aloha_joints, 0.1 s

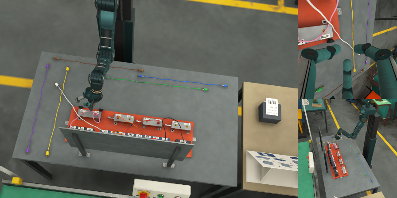R joints 1 18 113 -2 -106 112, 494 -99 175, 8 -62 -78, -55 -68 48, 31, tips 0 -24 153, 21 12 152, -20 12 152. Torso joints 775. Base. Camera 1169 254 1927, -39 1 -92, -11 99 6
[0.013, 0.307, 1.979, -0.030, -1.857, 1.959, 0.21, 0.000, -0.024, 0.153, 0.021, 0.012, 0.152, -0.020, 0.012, 0.152, 0.775, 0.000, 0.000, 0.000]

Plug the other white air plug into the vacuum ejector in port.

[0.021, 0.273, 1.970, -0.138, -1.798, 2.051, 0.21, 0.000, -0.024, 0.153, 0.021, 0.012, 0.152, -0.020, 0.011, 0.152, 0.775, 0.000, 0.000, 0.000]
